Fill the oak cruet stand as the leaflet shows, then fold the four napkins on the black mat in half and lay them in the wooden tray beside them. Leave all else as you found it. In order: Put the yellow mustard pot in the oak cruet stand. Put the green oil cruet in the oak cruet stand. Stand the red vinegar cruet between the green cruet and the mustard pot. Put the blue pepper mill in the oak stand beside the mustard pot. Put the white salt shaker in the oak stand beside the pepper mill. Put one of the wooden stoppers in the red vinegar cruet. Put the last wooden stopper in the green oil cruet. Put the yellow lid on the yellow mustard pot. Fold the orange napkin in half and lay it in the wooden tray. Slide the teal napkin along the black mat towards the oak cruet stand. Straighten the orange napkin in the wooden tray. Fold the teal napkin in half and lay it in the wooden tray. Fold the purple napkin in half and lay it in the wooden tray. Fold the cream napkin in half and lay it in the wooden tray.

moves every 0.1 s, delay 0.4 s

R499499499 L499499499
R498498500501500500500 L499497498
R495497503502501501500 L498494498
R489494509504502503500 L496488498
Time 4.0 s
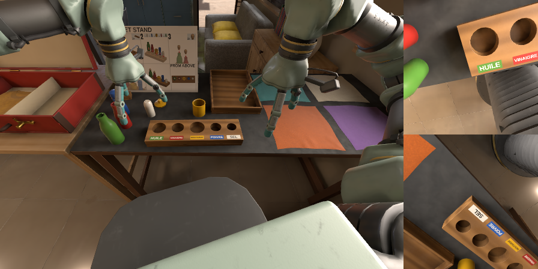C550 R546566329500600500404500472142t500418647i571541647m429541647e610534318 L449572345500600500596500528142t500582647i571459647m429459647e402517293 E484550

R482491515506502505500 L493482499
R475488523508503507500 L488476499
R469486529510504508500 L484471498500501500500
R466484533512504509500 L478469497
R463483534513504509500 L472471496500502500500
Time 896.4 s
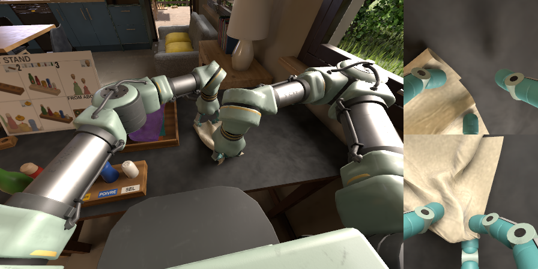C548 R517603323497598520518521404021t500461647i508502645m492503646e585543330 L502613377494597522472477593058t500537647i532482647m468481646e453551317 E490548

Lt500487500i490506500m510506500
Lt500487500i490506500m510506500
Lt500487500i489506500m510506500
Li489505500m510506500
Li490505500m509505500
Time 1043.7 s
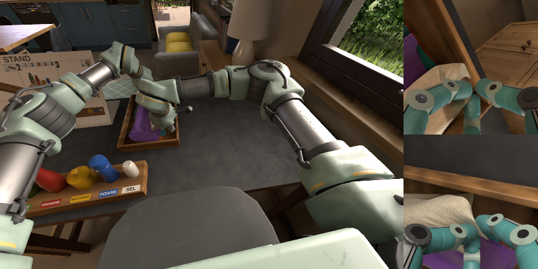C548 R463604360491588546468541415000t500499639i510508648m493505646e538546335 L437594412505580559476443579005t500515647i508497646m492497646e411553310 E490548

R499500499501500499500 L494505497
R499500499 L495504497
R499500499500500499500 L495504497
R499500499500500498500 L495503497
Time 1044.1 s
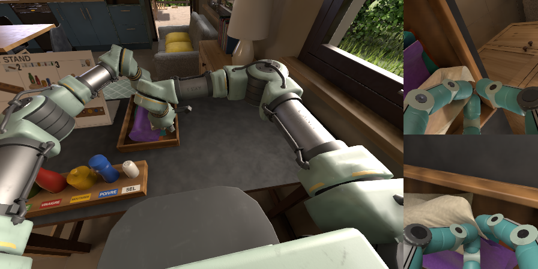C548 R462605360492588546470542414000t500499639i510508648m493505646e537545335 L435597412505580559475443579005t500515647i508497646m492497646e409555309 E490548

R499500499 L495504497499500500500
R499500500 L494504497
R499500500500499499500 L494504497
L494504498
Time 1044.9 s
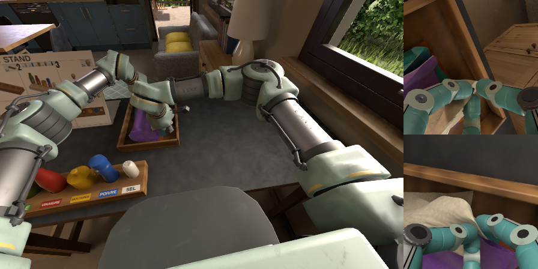C548 R461606360494588547471543415000t500499639i510508648m493505646e534545335 L431600411505581559475444579005t500515647i508497646m492497646e407557308 E490548

Re496497499 L495503498
R500500499500499498500 L495503498499500500500
R500500499 L496503497
L496502497
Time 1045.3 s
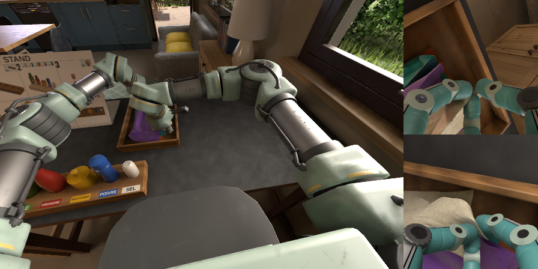C548 R461606360495588547472544415000t500499639i510508648m493505646e533545334 L429602410505581559475444579005t500515647i508497646m492497646e406558307 E490548

R500499499
R500499500 L498500498
hold
hold
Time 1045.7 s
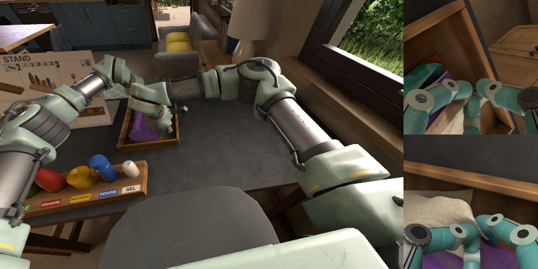C548 R460607360496588547473544414000t500499639i510508648m493505646e532544334 L427604410505581558475445580005t500515647i508497646m492497646e405559307 E490548

hold
L502498499
hold
R502498500 L504496499
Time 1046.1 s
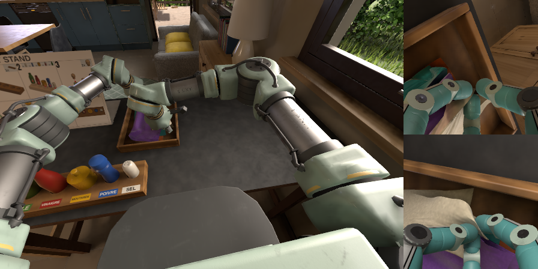C548 R460607360496588547474545414000t500499639i510508648m493505646e532544334 L426604410505581558475445580005t500515647i508497646m492497646e405559307 E490548

L505494500
R502497502500501501500 L506491500
R502497502 L507490500501500500500
R502497503 L508489500
R502497503500500501500 L509488501
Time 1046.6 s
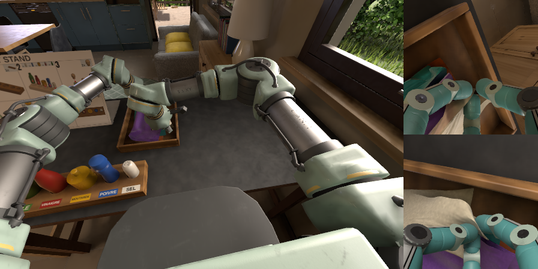C548 R460607360496588547474545414000t500500639i510508648m493505646e532544334 L427604410505581558475445580005t500515647i508497646m492497646e405559307 E490548

R502497503500500501500 L509488501
R502497503 L509488501
R502497503500501501500 L509489501
R502497503500501502500 L509489501501500501500
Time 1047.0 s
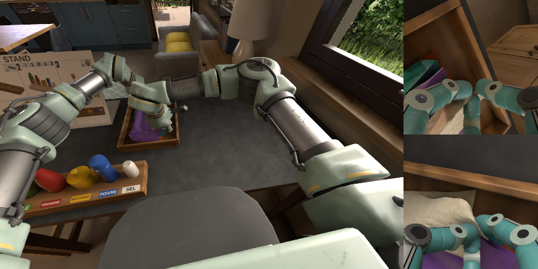C548 R460606361496588547472544415000t500500639i510508648m493505646e532544334 L429601411505581558475444579005t500515647i508497646m492497646e406557308 E490548

R502497502 L509489501
R502497502 L509488500
R502497502500500501500 L509488500
R502497503500500501500 L508489500
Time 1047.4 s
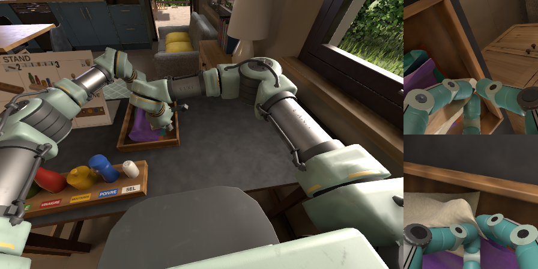C548 R460606363495588547471544415000t500499639i510508648m493505646e533544334 L431598412505581559475444579005t500515647i508497646m492497646e408555309 E490548

R502497503 L508489501
R502497503500500502500 L508489501
R502497503 L509489501501499500500
R502497503 L509490501
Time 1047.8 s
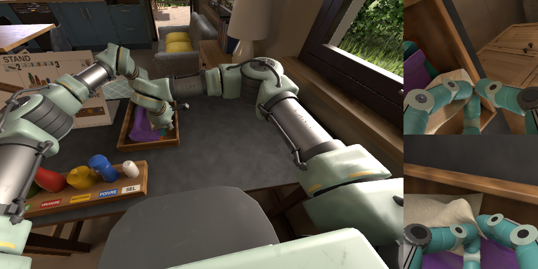C548 R461605364494588547471543415000t500499639i510508648m493505646e534544335 L434595412505580559476444579005t500515647i508497646m492497646e410553310 E490548

R502497503500501501500 L509490501
R502498503500501502500 L509490501
R502498503 L509490501
R502498503 L509490500
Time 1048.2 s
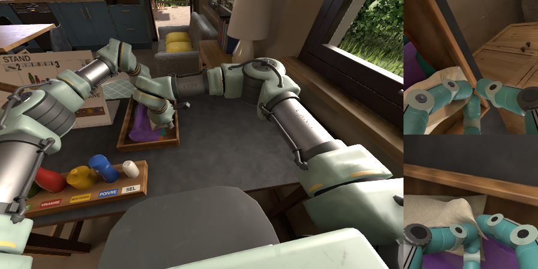C548 R461605365493588547470543415000t500499639i510508648m493505646e535544335 L436592413505580560475443578005t500515647i508497646m492497646e412551311 E490548

R502497503500500501500 L509490500
R502497503500500502500 L509490500501500500500
R502497503 L509490501
R502498503 L509491501
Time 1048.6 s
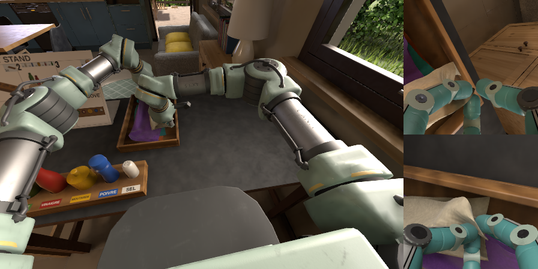C548 R461604366492588547469542415000t500499639i510508648m493505646e536545335 L439589414504580560475443578005t500515647i508497646m492497646e414549312 E490548

R501498503499501501500 L509491501
R502498502499501501500 L509491500
R502498502 L507491500
R502498501500500501500 L506492500
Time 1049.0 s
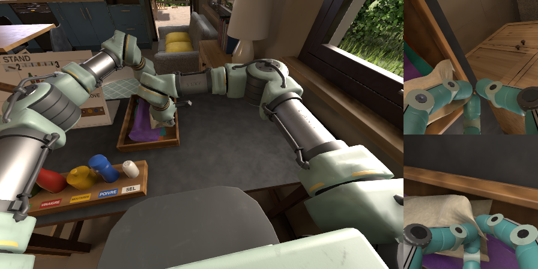C548 R462604368490588547468542415000t500499639i510508648m493505646e537545335 L441586415504580560475442578005t500515647i508497646m492497646e417548312 E490548

R501498501 L505493500
R501498500500500501500
hold
L501498498
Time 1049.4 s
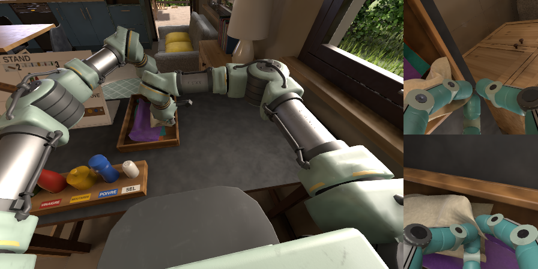C548 R462604369490588546467540415000t500499639i510508648m493505646e538545335 L443584415504580560475442578005t500515647i508497646m492497646e419546313 E490548

hold
hold
hold
R501498499
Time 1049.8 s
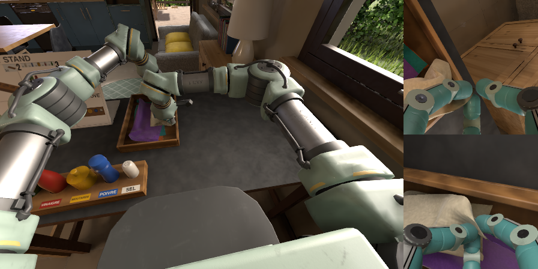C548 R462604369489588546467540415000t500499639i510508648m493505646e538546335 L444583416504580560475442578005t500515647i508497646m492497646e420546313 E490548

R501496499500500501500 L501498497
R501494498 L502498497
R502491496500499502500
R503489495499499502500 L503497496
R503486494499499503500 L504497496
R503485494499499503500 L504496496500500501500
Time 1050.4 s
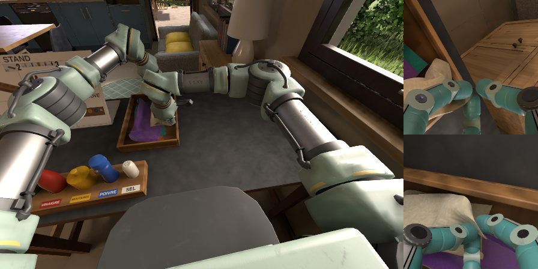C548 R462603369489588546466540415000t500499639i510508648m493505646e539545335 L444583416505580560475442578005t500515647i508497646m492497646e420546313 E490548

R503484494499499504500 L504497496
R504484494499499504500 L505496496
R504483493499499504500 L505497495
R504484493499499503500 L504496495
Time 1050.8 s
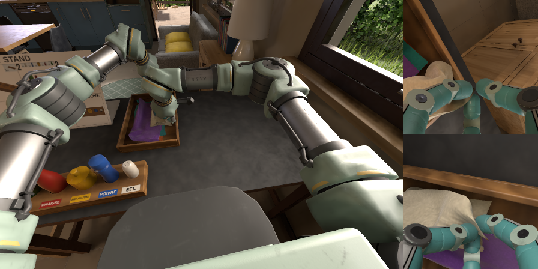C548 R463600367486588545466538414000t500499639i510508648m493505646e541544336 L445583415504580560475442578005t500515647i508497646m492497646e420545313 E490548

R504484494499499503500 L504496495
R503484493499498503500 L504496496
R503484493499498504500 L504497496
R503484493499499504500 L504497496499500501500
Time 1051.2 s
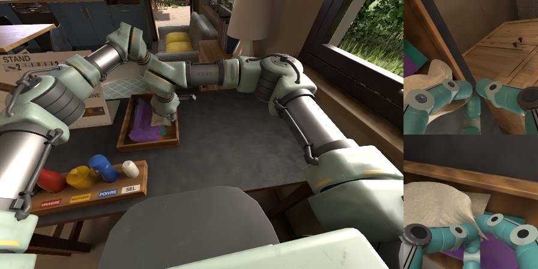C548 R464595366482588544466536413000t500499639i510508648m493505646e545542336 L446582414504580560476442578005t500515647i508497646m492497646e419545313 E490548

R503484494499499504500 L504497496
R503483494499499503500 L505496496
R504483494499499503500 L504496496
R504483493499499503500 L504496495
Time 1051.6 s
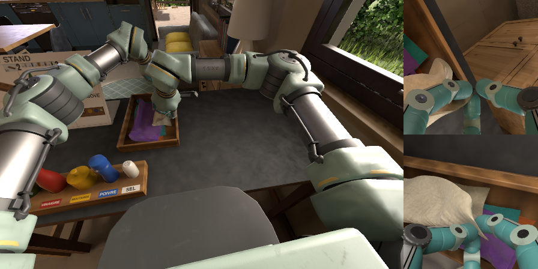C548 R464590364477588542466533412000t500499639i510508648m493506647e548540336 L447582414504580560475442578005t500515647i508497646m492497646e419544313 E490548

R504484493499499504500 L504497495
R503485493499498504500 L504497495
R502485494499498503500 L503497496499500500500
R502485495499498503500 L503496496
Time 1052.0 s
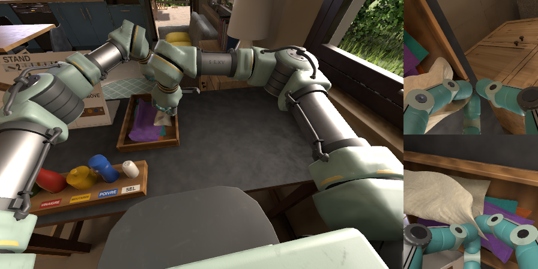C548 R465585362474587541465531411000t500499639i510508648m493506647e551539336 L449581413503580560476443578005t500515647i508497646m492497646e420544313 E490548

R502485495 L503496496
R502485496499498502500 L504497496
R502485496499498502500 L503497496
R502486496 L503497496
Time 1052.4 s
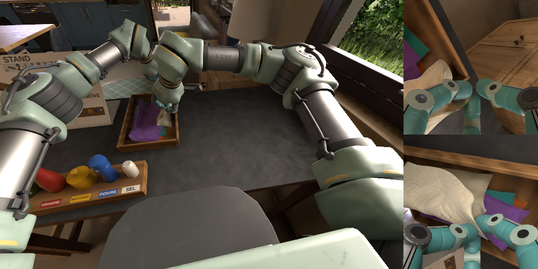C548 R466580360470587539466529410000t500499639i510508648m493506647e553537336 L450580412503581559476443579005t500515647i508497646m492497646e420543313 E490548

R502486496500498502500 L503496496499501501500
R502486495500498502500 L503496496
R502486495500498502500 L504496496
R502486496500498502500 L504496496
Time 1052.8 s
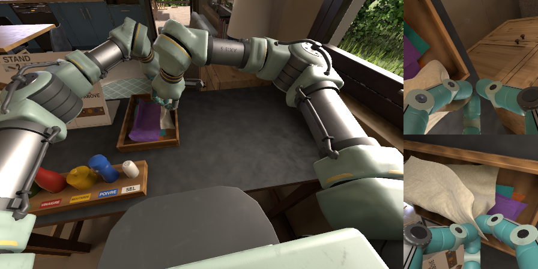C548 R466576359467587538467527409000t500499639i510508648m493506647e555536335 L451580411503581559476444579005t500515647i508497646m492497646e419543313 E490548

R502486496500499502500 L503496496
R501485496500499502500 L503496496499500500500
R501485496499498502500 L502496496
R502486496499498502500 L503496496
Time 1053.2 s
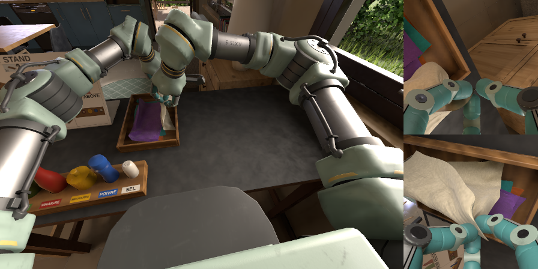C548 R467572358464586537469526409000t500499639i510508648m493506647e557534335 L452579411503581558477444580005t500515647i508497646m492497646e420542313 E490548

R502486496500498502500 L503496496
R502486496500498502500 L503496496
R502486496500498502500 L503496496499500500500
R502486496500498502500 L503497496
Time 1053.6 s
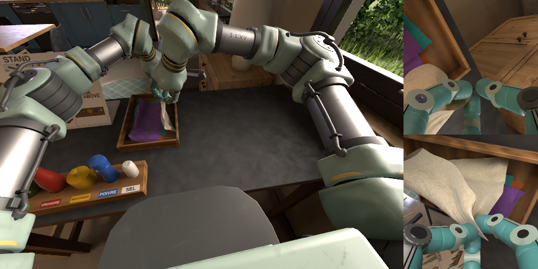C548 R467568357462585536470525408000t500499639i510508648m493506647e558533335 L453578410503582557477445580005t500515647i508497646m492497646e420541313 E490548

R502487496500498502500 L503497497
R501488496 L503497497
R501489496500499502500 L502497497
R500491497
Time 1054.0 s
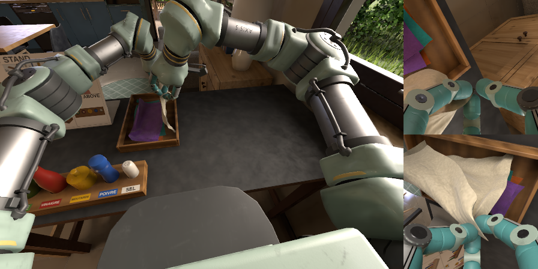C548 R468564356459584535471524407000t500499639i510508648m493506647e560531334 L454577409503582557477445581005t500515647i508497646m492497646e421540313 E490548

L501498497
R500496498
L500498498
hold
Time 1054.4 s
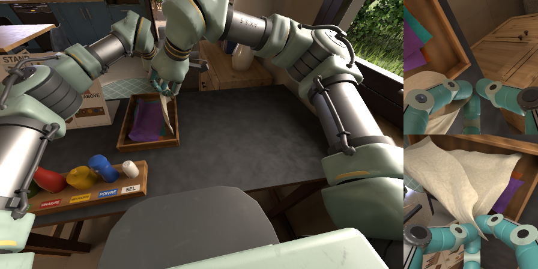C548 R468560355457584534472524407000t500499639i510508648m493506647e561530334 L454577409503583556477446581005t500515647i508497646m492497646e421540313 E490548

hold
hold
hold
R500499499
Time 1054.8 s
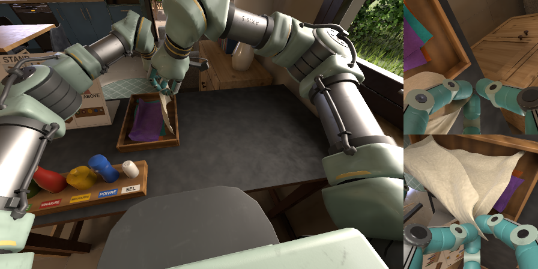C548 R468560355457583534472523407000t500499639i510508648m493506647e561530334 L454577409503583556477446581005t500515647i508497646m492497646e421540313 E490548

hold
hold
hold
R499499498
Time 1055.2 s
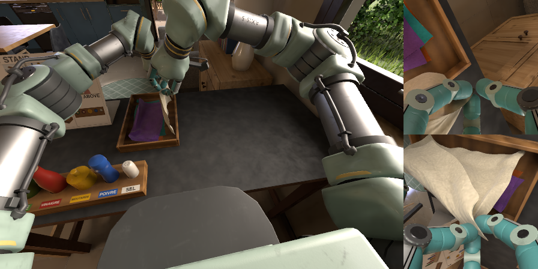C548 R468560355457583534472524407000t500499639i510508648m493506647e561530334 L454577409503583556477446581005t500515647i508497646m492497646e421540313 E490548

hold
hold
hold
R499499499 L499499498
R498500499500499500500 L498500498
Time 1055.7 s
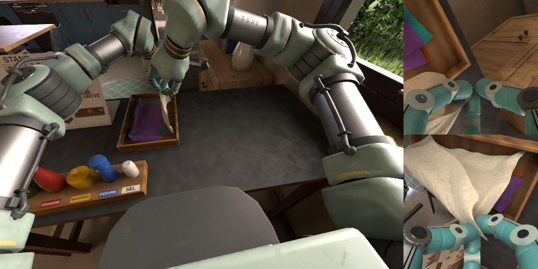C548 R468560355457583534472523407000t500499639i510508648m493506647e560530334 L454577409503583556477446581005t500515647i508497646m492497646e421540313 E490548

R497501498 L497500498
R495501498 L495500497
R494501497500499500500 L494501497
R493501498501499500500 L493501497
R493502497 L493501497
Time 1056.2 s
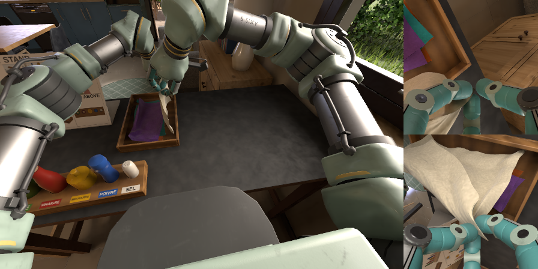C548 R467560355457583534472523407000t500499639i510508648m493506647e560530334 L454577408503583556477446581005t500515647i508497646m492497646e420540313 E490548

R493502498501499500500 L493501497500500499500
R493502497 L493501497
R493502498501498500500 L493501497
R492502497 L493501497
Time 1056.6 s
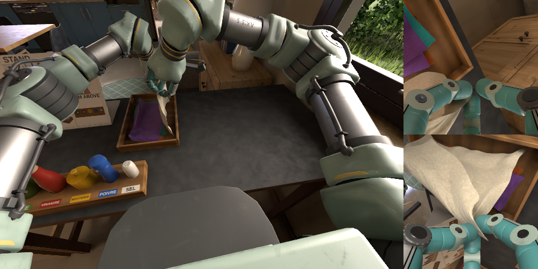C548 R465561355456583534473524407000t500499639i510508648m493506647e558531334 L452578408503583556477446581005t500515647i508497646m492497646e418540312 E490548

R492502497501498500500 L494501497
R492503497 L494502498
R493504498501499500500 L493503498
R493505498501499500500 L492504498
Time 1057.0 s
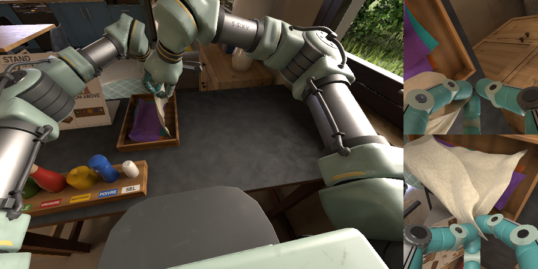C548 R463562354456583534475525406000t500499639i510508648m493506647e556531334 L449579408504583556477446581005t500515647i508497646m492497646e416541312 E490548

R492506497501498500500 L492505497500500499500
R491506497501498500500 L492505497
R491507497502498500500 L493506497501500499500
R491507497 L493506497
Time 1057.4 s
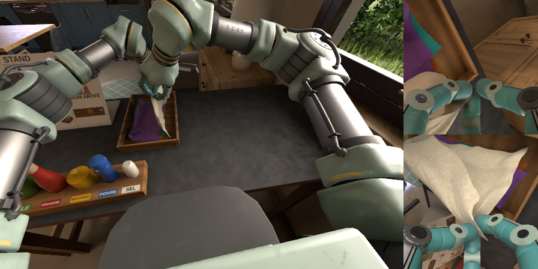C548 R460563354455583534476525406000t500499639i510508648m493506647e554532335 L447580407504583556477446581005t500515647i508497646m492497646e414542311 E490548

R492508497502499500500 L492507497
R492508497502499500500 L492507498
R491508497502498500500 L493507498
R491508497 L493507498
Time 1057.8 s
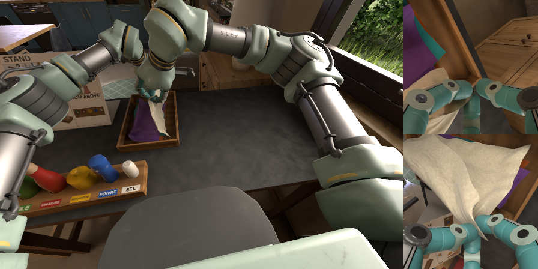C548 R457566353455582534478527406000t500499639i510508648m493506647e552534335 L445582407505582557476446581005t500515647i508497646m492497646e412544310 E490548

R492508497502498500500 L492506497
R492507497 L492506497501500500500
R492507497502498500500 L492506497
R491507497 L493507498
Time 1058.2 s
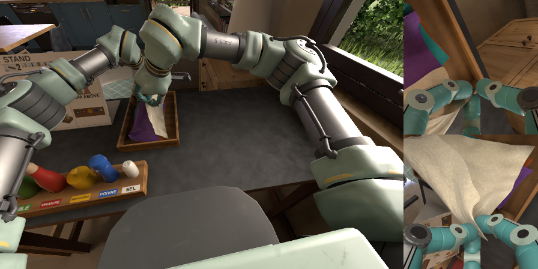C548 R454569353454582535480529406000t500499639i510508648m493506647e550535335 L442585407505582557476446580005t500515647i508497646m492497646e410546310 E490548

R491508497502499499500 L493507498
R492508498502499499500 L493507498500500499500
R492508498 L492506497
R492508497501498500500 L492506497
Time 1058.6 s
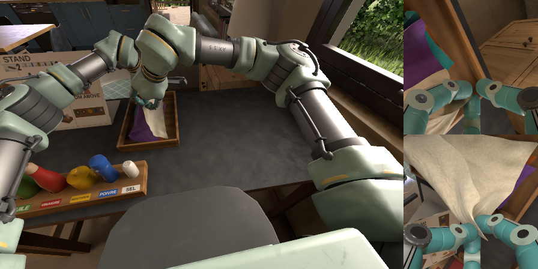C548 R451572352454581536482530407000t500499639i510508648m493506647e547537335 L439587406505582558476445580005t500515647i508497646m492497646e407548309 E490548

R492508497501498500500 L493506498501500500500
R492508497501498499500 L493506498
R492507498501498499500 L493506498
R492507498501498499500 L493507498
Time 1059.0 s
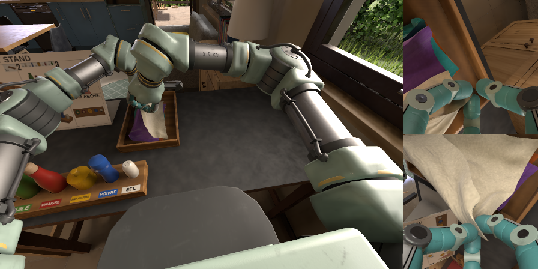C548 R448575352454581536483532407000t500499639i510508648m493506647e544538336 L437590406505582558476445580005t500515647i508497646m492497646e405550308 E490548

R492507497501498499500 L493507498
R492508497501498498500 L493507498
R492508497 L493506498
R492508498501499499500 L493506497
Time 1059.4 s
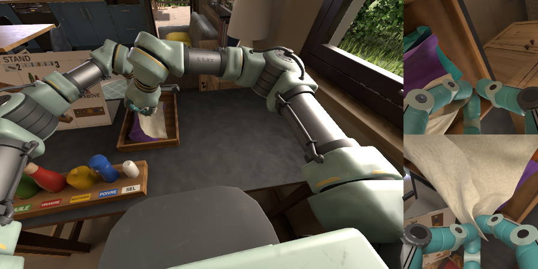C548 R446578351454581536485533407000t500499639i510508648m493506647e542540335 L434593406505581558476445580005t500515647i508497646m492497646e403552307 E490548

R492507497501498499500 L493506497
R492507498501498499500 L493506498
R493507498501498498500 L493506498
R493507498 L493506498
